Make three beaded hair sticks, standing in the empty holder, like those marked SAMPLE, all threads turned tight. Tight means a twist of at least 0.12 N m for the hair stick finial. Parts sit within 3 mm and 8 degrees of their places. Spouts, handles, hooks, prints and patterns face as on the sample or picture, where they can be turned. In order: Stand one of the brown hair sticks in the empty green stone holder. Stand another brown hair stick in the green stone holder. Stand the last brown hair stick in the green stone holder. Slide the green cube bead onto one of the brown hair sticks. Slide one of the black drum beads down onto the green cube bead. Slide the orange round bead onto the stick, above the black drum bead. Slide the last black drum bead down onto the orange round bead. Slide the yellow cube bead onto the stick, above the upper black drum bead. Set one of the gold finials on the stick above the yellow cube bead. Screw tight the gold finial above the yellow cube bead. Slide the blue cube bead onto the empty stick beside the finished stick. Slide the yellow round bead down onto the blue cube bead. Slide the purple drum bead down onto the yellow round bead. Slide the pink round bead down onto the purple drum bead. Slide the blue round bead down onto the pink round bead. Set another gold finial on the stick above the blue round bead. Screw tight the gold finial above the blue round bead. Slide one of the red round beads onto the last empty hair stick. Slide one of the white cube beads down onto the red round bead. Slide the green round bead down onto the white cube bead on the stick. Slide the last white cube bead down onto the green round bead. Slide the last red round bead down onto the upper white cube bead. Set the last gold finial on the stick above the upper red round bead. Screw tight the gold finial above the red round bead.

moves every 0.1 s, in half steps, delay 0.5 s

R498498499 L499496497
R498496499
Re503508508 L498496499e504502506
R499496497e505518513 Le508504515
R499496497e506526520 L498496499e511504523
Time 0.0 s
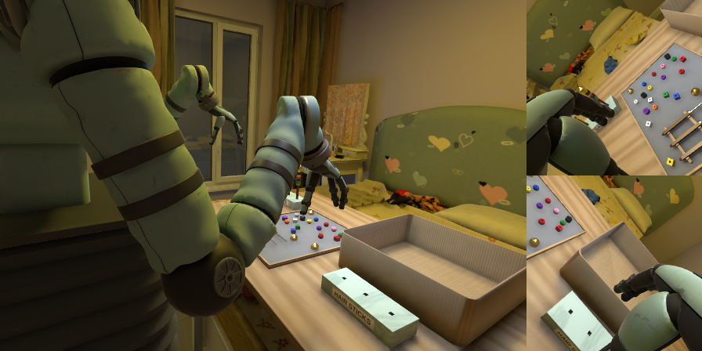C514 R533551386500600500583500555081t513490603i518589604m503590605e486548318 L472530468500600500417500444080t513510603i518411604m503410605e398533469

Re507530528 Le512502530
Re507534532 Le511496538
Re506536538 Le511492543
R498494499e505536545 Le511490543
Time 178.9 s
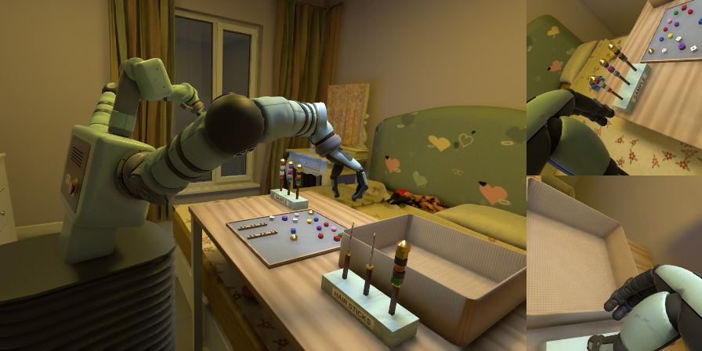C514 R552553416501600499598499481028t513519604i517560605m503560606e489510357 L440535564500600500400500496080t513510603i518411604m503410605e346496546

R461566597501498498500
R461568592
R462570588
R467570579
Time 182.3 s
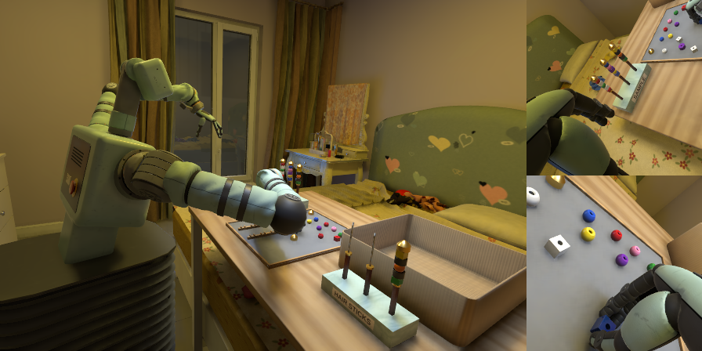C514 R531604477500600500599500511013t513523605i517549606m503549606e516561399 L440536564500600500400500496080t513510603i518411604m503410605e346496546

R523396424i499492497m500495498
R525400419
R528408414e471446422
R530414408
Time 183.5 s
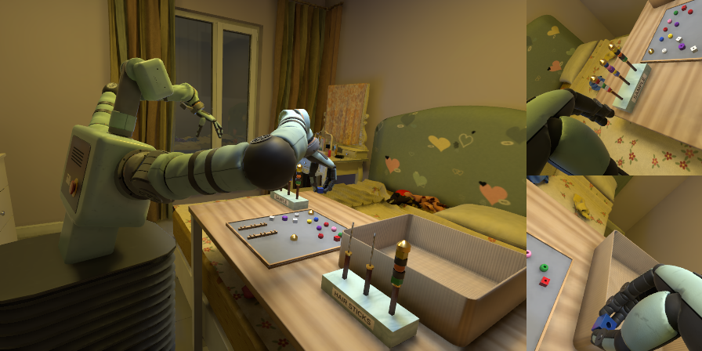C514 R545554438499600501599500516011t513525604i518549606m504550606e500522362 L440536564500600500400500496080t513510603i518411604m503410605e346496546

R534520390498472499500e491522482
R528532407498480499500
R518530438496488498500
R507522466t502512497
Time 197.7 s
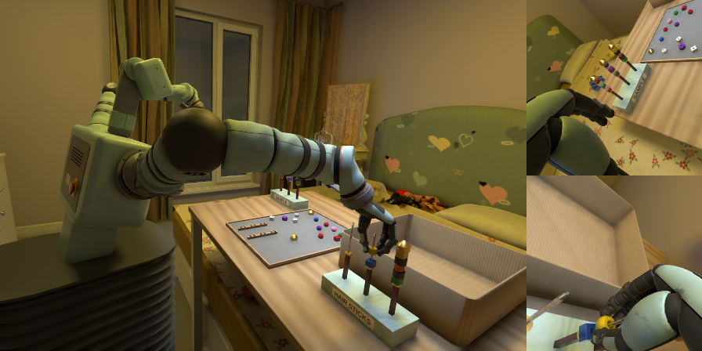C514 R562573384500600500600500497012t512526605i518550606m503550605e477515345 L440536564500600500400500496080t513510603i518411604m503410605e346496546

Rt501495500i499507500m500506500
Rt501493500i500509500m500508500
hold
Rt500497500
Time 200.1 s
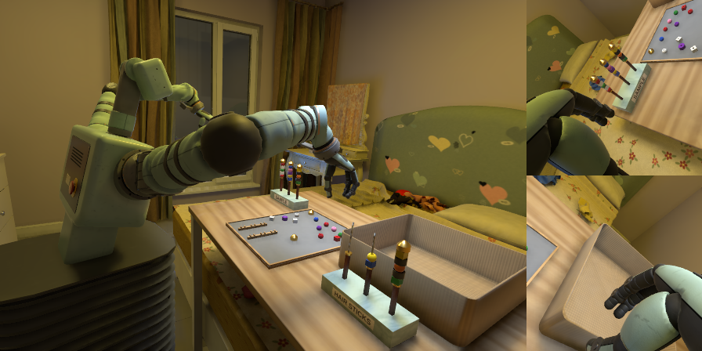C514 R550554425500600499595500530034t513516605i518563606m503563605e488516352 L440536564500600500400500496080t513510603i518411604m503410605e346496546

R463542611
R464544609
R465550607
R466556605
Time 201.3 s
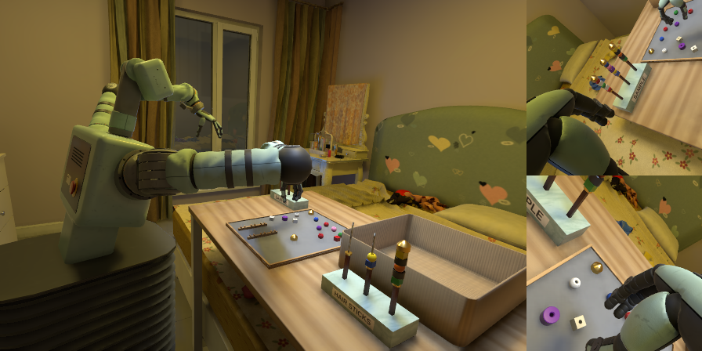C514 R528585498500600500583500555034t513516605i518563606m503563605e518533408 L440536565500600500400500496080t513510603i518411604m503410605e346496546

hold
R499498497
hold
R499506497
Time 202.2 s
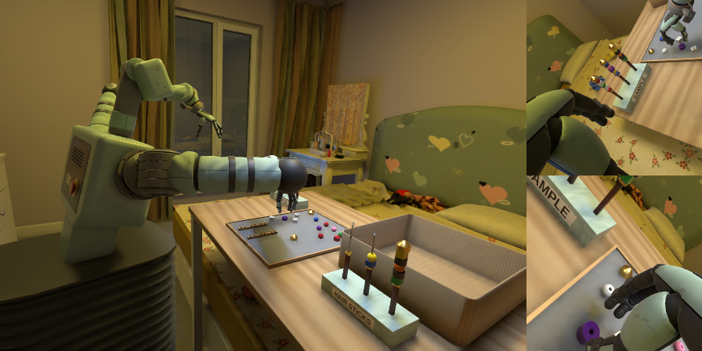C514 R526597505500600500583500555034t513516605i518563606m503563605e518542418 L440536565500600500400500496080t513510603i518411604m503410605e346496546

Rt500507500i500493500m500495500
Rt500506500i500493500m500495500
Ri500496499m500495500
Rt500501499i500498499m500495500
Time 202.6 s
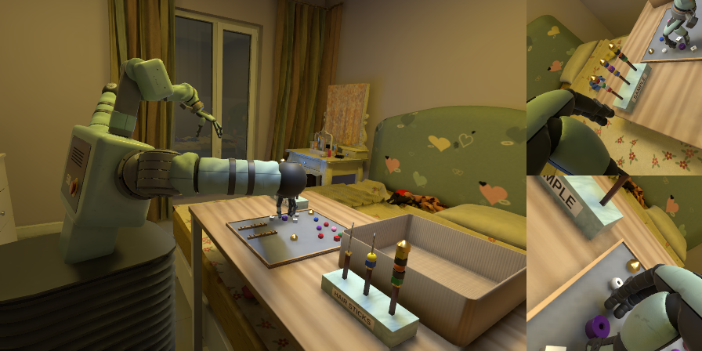C514 R526602505500600500583500556033t513517605i518562606m503562605e518545418 L440536564500600500400500496080t513510603i518411604m503410605e346496546

Rm500495500
R498486499t500507499i499495499m501499500
R499470497t501512498i499493498m501499499
R502452487t501514497i499492498
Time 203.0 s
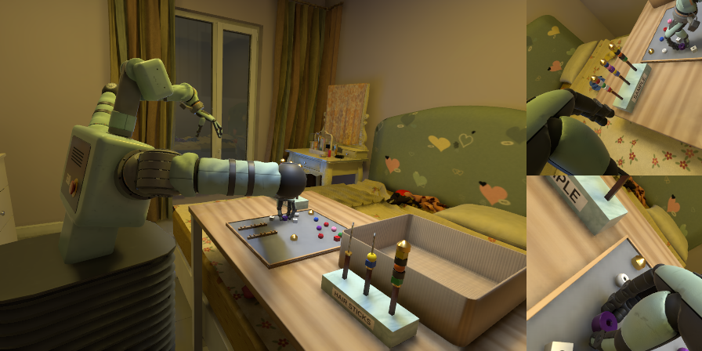C514 R526604505500600500583500556019t513523605i518554606m503556605e517545418 L440535564500600500400500496080t513510603i518411604m503410605e346496546

R506442474t501512497m500497498
R513432449
R520428425
R527428411t501513496i500490497
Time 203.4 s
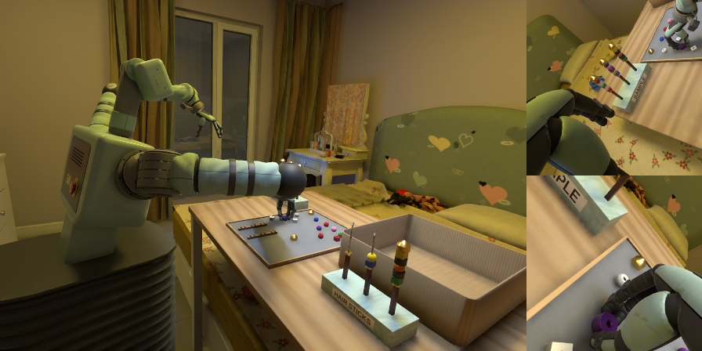C514 R526604505500600500583500556017t512523605i518554606m503552606e517545418 L440536565500600500400500496080t513510603i518411604m503410605e346496546

R528432403t502514496
R530436399i499489497m500496499
R531440397m500495498
R533444394
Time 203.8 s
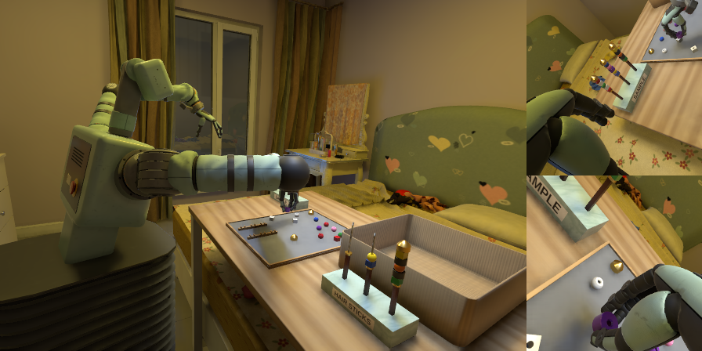C514 R528592499500600500583500556016t512525605i518554606m503553605e518538411 L440536565500600500400500496080t513510603i518411604m503410605e346496546

R531446393497500501500
R532448391
R533452389499498502500
R533456389499494502500
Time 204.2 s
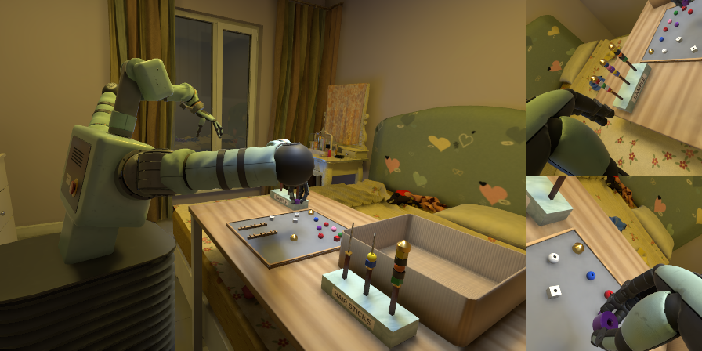C514 R534577479500600501583499556015t512525605i518553606m503553605e515529390 L440536564500600500400500496080t513510603i518411604m503410605e346496546

R532458391500492500500
R533462389498492499500
R533466387498492499500e449490458
R533470387500490500500e455498463
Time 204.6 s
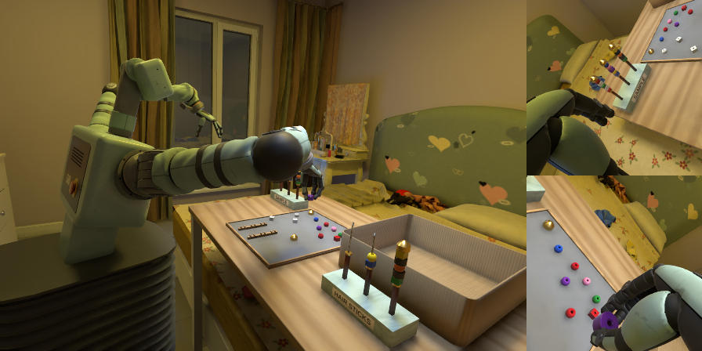C514 R541566455500600500583500556015t513525605i517553606m503553605e505522368 L440536564500600500400500496080t513510603i518411604m503410605e346496546

R533472387500490500500
R532478387497492501500
R531482388497492501500
R529488397498492499500
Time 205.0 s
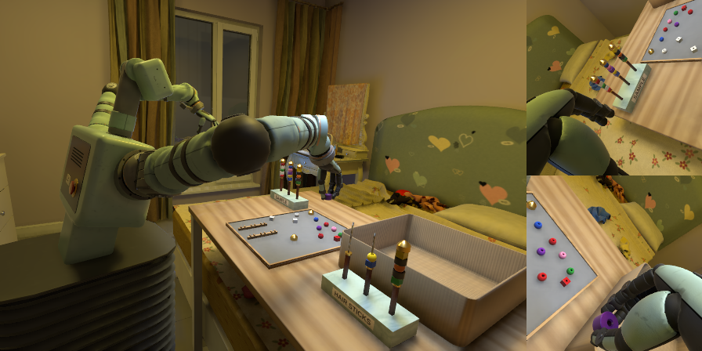C514 R548557431500600500580500560015t513525605i517553606m503553605e490516353 L440535564500600500400500496080t513510603i518411604m503410605e346496546

R527496411
R517502435498498499500
R508504464
R502502486
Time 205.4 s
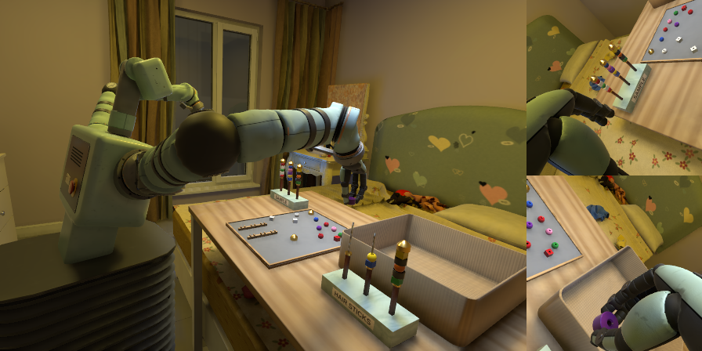C514 R556552405499600500576500566015t513525605i517553606m503553605e480516346 L440535564500600500400500496080t513510603i518411604m503410605e346496546

Rt500514496m501496499
hold
hold
R496508500
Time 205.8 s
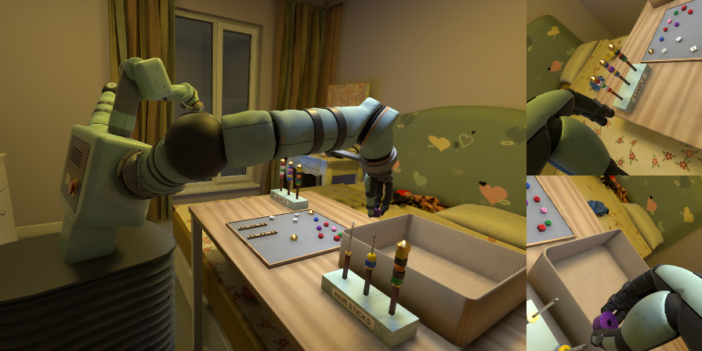C514 R561552386499600500573500569015t513525605i517553606m503553605e478516344 L440535564500600500400500496080t513510603i518411604m503410605e346496546

R493520501
R495526502501500498500e499510497
R496528500
R498524499t503513496m500495498
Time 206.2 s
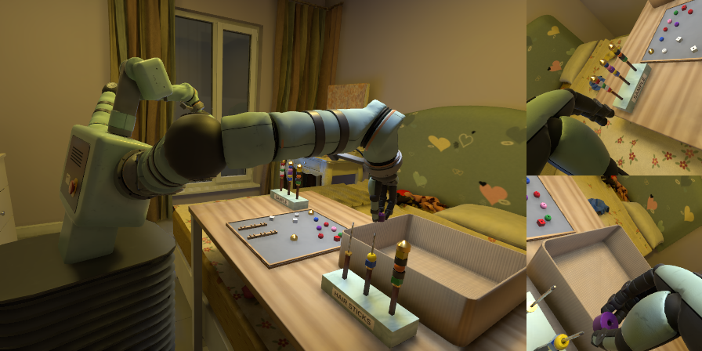C514 R562552384500600500573500569015t512525605i517553606m503553606e478516344 L440536564500600500400500496080t513510603i518411604m503410605e346496546

R498520499
R496530500
R496542500
R498542499
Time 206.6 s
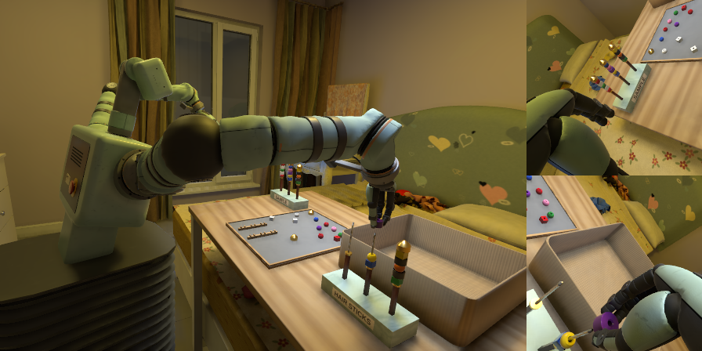C514 R561557384500600500573500569015t511525605i517553606m503554606e477517344 L440536564500600500400500496080t513510603i518411604m503410605e346496546

R498534499t501511498i500492498m500497499
R497518501t500504499i500497499m500499499
R497504501t500499500i500501500m500501500
Rt500499500m500502500
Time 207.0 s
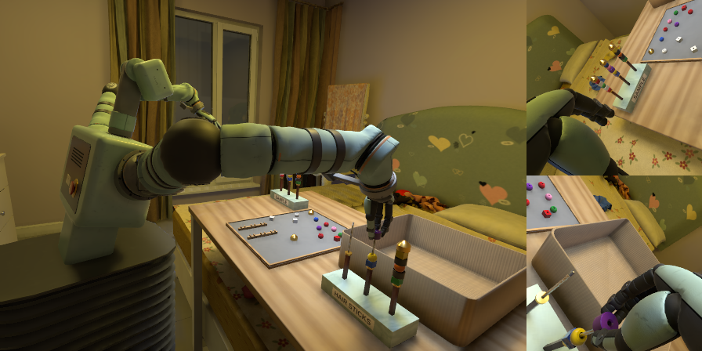C514 R561564384500600500573500569015t512525605i517553606m503553605e477518343 L440535564500600500400500496080t513510603i518411604m503410605e346497547

Rt500499500i500502500m500502500
Rt500498500i500502500m500503500
R498498499t501495499i499506499m500505500
Rt501492499i500508499m500508500
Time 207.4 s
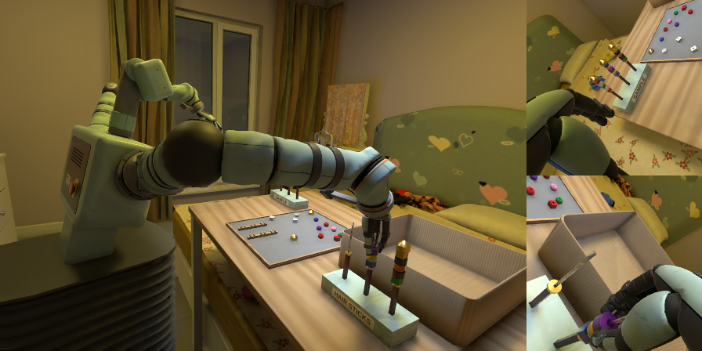C514 R562572384500600500573500569016t512524605i518553606m503553605e477519344 L440536564500600500400500496080t513510603i518411604m503410605e346497547

Rt501494499m500506500
Ri500503500
R496492500t500499500
R496480500
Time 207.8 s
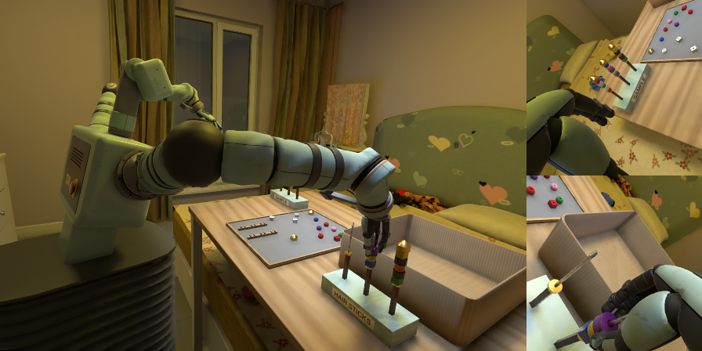C514 R562572384500600500573500569021t512522605i518556606m503556605e477519344 L440535564500600500400500496080t513510603i518411604m503410605e346497547

R498466499
R498444499t500501500
R498428504i500499500
R498434519t500505499i500496499m501498499
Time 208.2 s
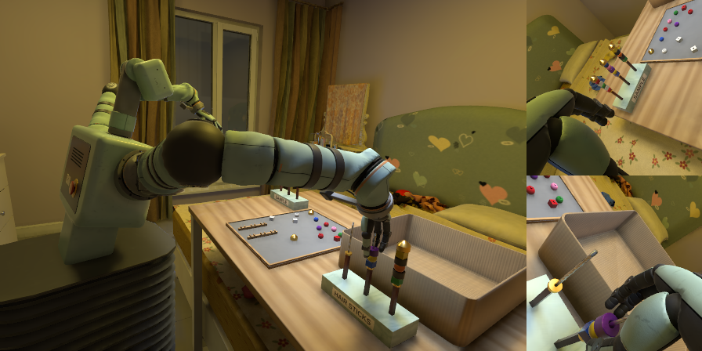C514 R562572384500600500573500569035t513516604i518563605m503563605e477519344 L440535564500600500400500496080t513510603i518411604m503410605e346497547

R500448542t500502500i500498500m501498500
R502464574t500504500i500497500
R506478605t500499500i500501500
R505490620500500500500t500499500
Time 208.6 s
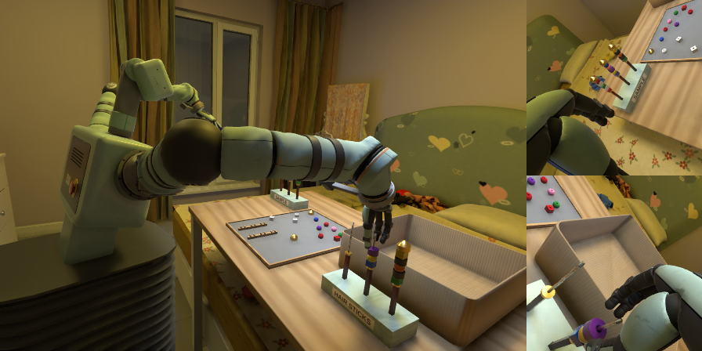C514 R562565384500600500573500569035t513515604i517563606m503563605e477518343 L440535564500600500400500496080t513510603i518411604m503410605e346497547

R505502624
R506512622
R504520622
R503530619
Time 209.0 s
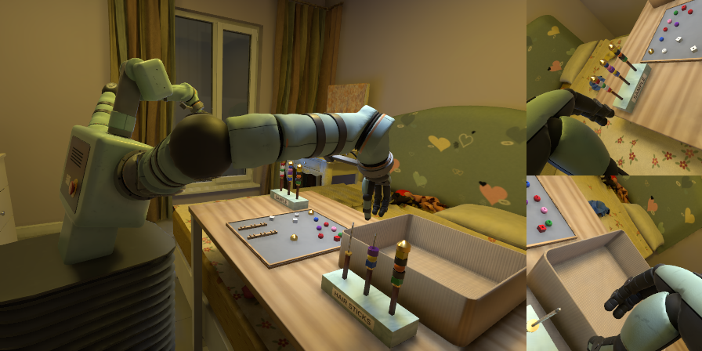C514 R562554394500600500573500569030t513519604i517560605m504561605e480516346 L440535564500600500400500496080t513510603i518411604m503410605e346496547

R504536617501498498500e559516572
R505542615501496498500
R504546613501494498500
R505558606500494500500
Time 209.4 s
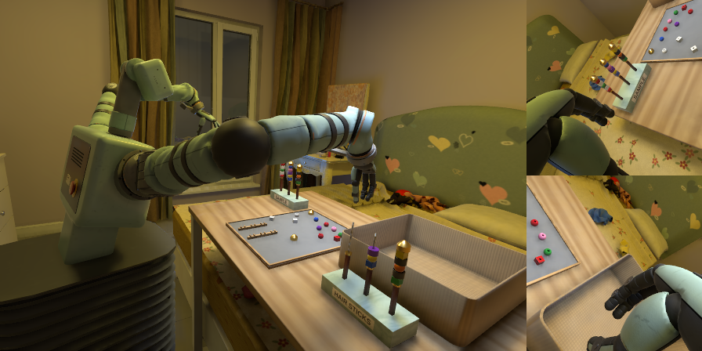C514 R564555421500600499573501568031t513518604i517561605m504561605e493518356 L440536564500600500400500496080t513510603i518411604m503410605e346497546

R507564603501494498500
R507572598501492498500
R504578590501494498500
R502582574501496498500
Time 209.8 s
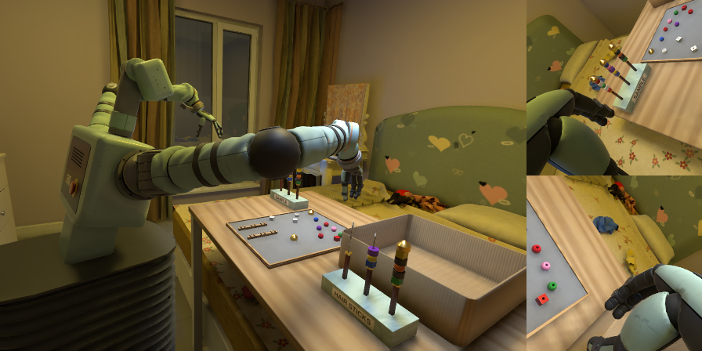C514 R566563447500600499572501570031t513518604i517561605m504561605e506522371 L440535564500600500400500496080t513510603i518411604m503410605e346496546

R503580555501496498500
R502560529
R499538511
R500518500
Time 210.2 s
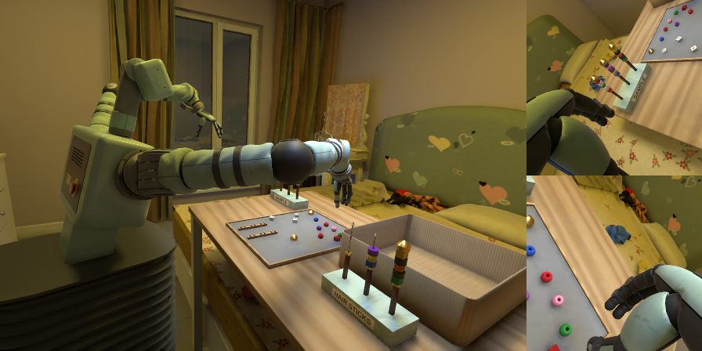C514 R568578471499600499568501573031t513518604i517561605m504561605e515529390 L440536564500600500400500496080t513510603i518411604m503410605e346496546

hold
hold
hold
hold
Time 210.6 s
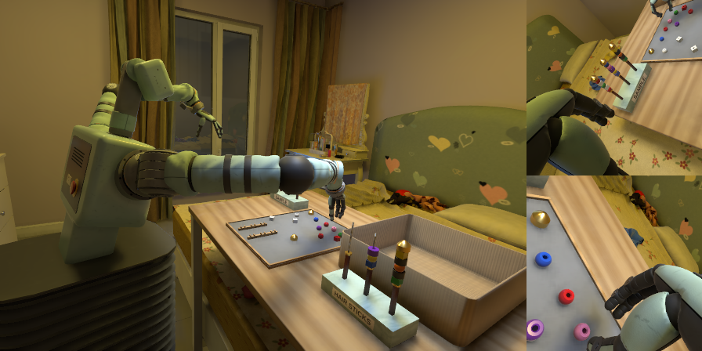C514 R569594484500600499566501575031t513518604i517561605m504561605e518538402 L440536565500600500400500496080t513510603i518411604m503410605e346496546

hold
R499496497
hold
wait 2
R497504496
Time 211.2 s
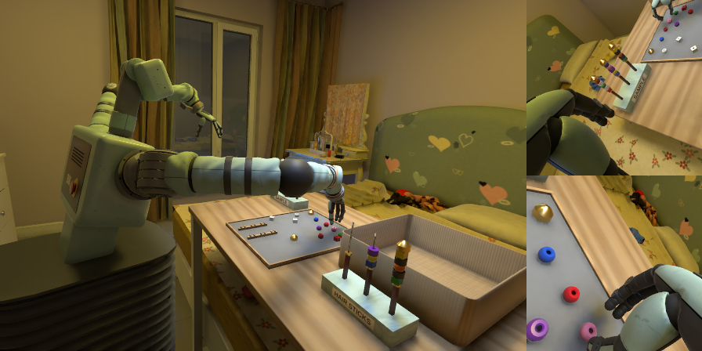C514 R569597484500600500566500575031t513518604i517561605m504561605e518539403 L440536564500600500400500496080t513510603i518411604m503410605e346496546

R497514496502500501500
R498524499
R498530499t500502500i500498500m500497500
R498524499t500504500i500496500m500495500
R498512499i500496500m500495500
R496502498t500504500i500496500m500495500
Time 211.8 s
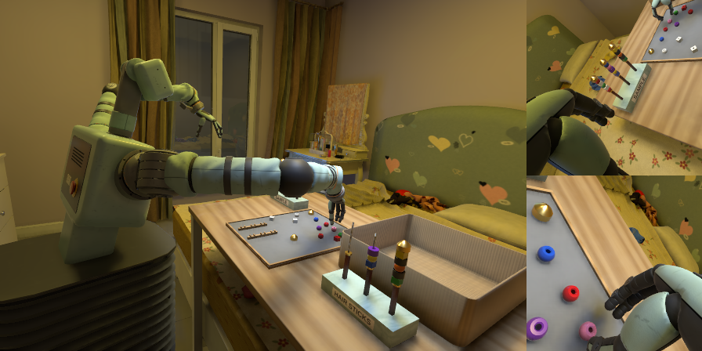C514 R569598484500600500566500575031t513518604i517561605m504561605e518540403 L440536564500600500400500496080t513510603i518411604m503410605e346496546

R496498498t500503500i500496500m500495500
Rt500503500i500496500m500495500
Rt500503500i500496500m500495500
Rt500503500i500496500m500495500
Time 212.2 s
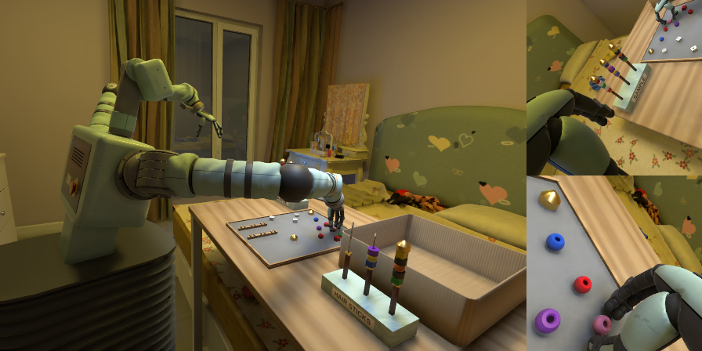C514 R569604484500600500566500575027t513519604i517560605m504559605e518543403 L440536564500600500400500496080t513510603i518411604m503410605e346496546

R498494499t500499500i500495500m500495500
R498484499t500501500i500499500m500499500e499490506
R497468496t500506499i500498499m500499499
R498450486t501512497i500497498m500499498
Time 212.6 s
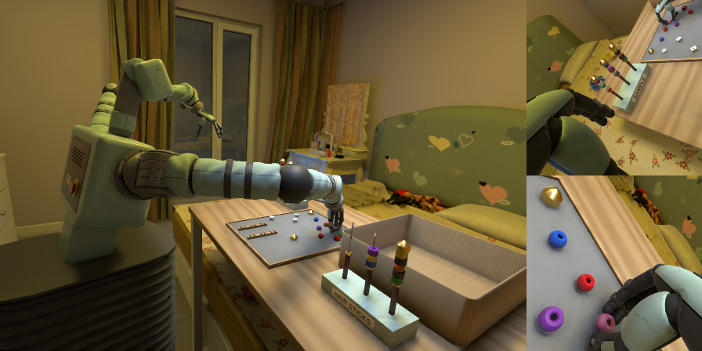C514 R569605484500600500566500575018t513523604i517555605m504553605e518543403 L440535564500600500400500496080t513510603i518411604m503410605e346496546

R496434471t501512496i500495498m500497498
R494424448500502500500t501511497i500493498m500495498
R494418424500504500500
R493418408500506500500
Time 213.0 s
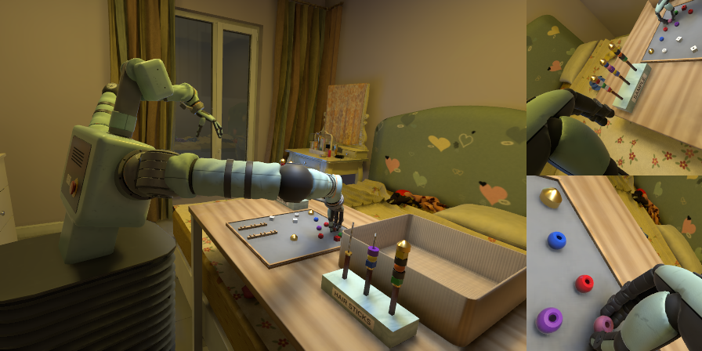C514 R569603484500600500566500575015t513522605i517551606m504549606e518542403 L440536564500600500400500496080t513510603i518411604m503410605e346496546

R492422401499506502500
R491426398499506502500
R492432396500506500500
R491438392499506502500
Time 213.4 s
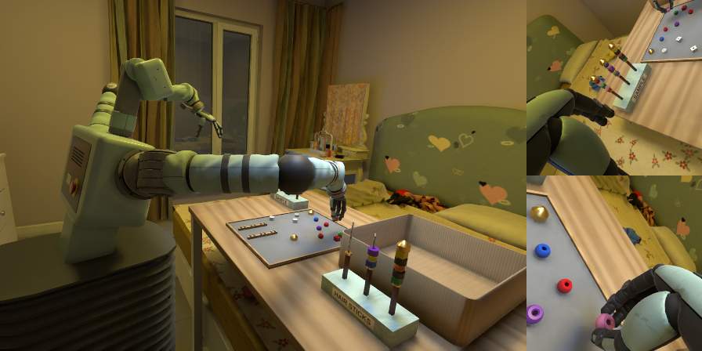C514 R569591478500600500567500575012t513526604i518552605m504550605e517535396 L440536564500600500400500496080t513510603i518411604m503410605e346496546

R492440390499504502500
R492444386
R493448384499502502500
R491454383
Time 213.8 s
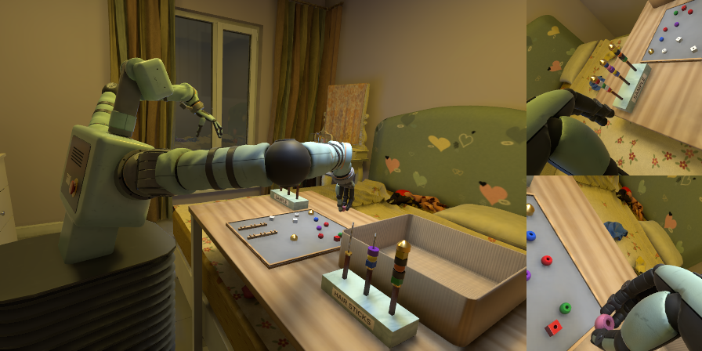C514 R567574457500600501570499571012t513525604i518551605m504549605e511526377 L440535564500600500400500496080t513510603i518411604m503410605e346496546

R491460383
R490466380e449494458
R490472380
R492482390
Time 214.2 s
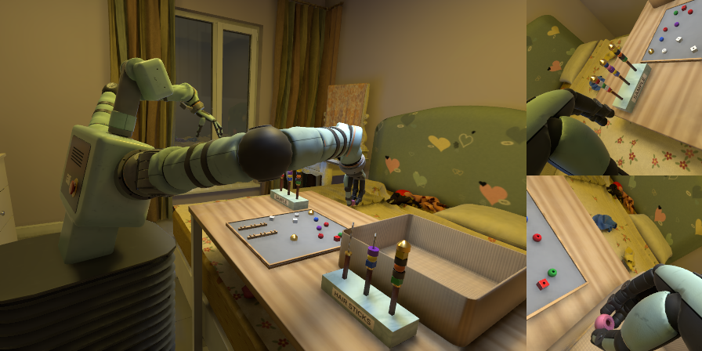C514 R565561433500600501572499569012t513525604i518551605m504549605e499520361 L440536564500600500400500496080t513510603i518411604m503410605e346496546

R493492402
R493500430
R495504460498500499500
R497502483
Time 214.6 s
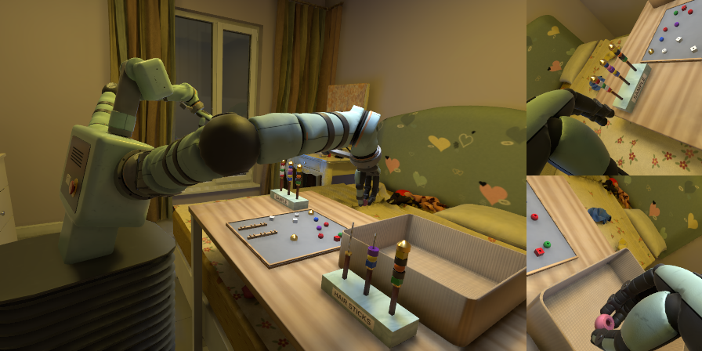C514 R564553407500600501573500569012t513525604i518551605m504549605e486516350 L440535564500600500400500496080t513510603i518411604m503410605e346496546

R497498496
hold
hold
hold
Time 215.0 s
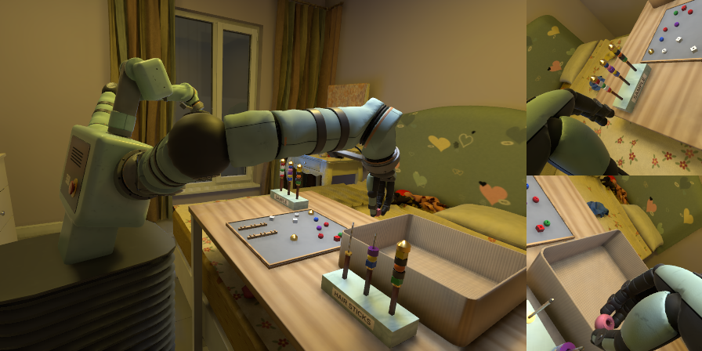C514 R562552386500600501572500569012t513525604i518551605m504549605e478516345 L440535564500600500400500496080t513510603i518411604m503410605e346496546

hold
R496496503
hold
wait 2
R498506499
